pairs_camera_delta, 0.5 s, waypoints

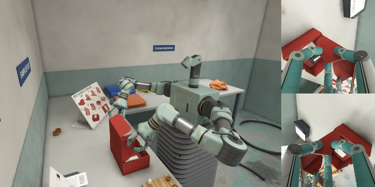R -158 175 1062, -28 92 -26, 85 37 38, 25, tips 0 -23 145, 17 7 145, -17 10 145. L -39 251 837, -62 70 35, -68 -26 -69, 31, tips 0 24 147, 20 -12 146, -20 -12 146. Base. Camera 701, 2 -94 -33

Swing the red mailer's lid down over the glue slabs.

R: position x=-1 y=-61 z=+0 rotation rx=+0.6 ry=+8.4 rz=-10.4 grip=+12 thumb thumb_x=+0 thumb_y=-3 thumb_z=+1 index index_x=+7 index_y=+6 index_z=+2 middle middle_x=-6 middle_y=+3 middle_z=+2 | L: position x=+16 y=-50 z=-31 rotation rx=+9.6 ry=-1.4 rz=-8.9 grip=+6 thumb thumb_x=+0 thumb_y=+2 thumb_z=+0 index index_x=+3 index_y=-1 index_z=+0 middle middle_x=-2 middle_y=-1 middle_z=+0 | base forward=+0 left=+0 turn_left=+0.0
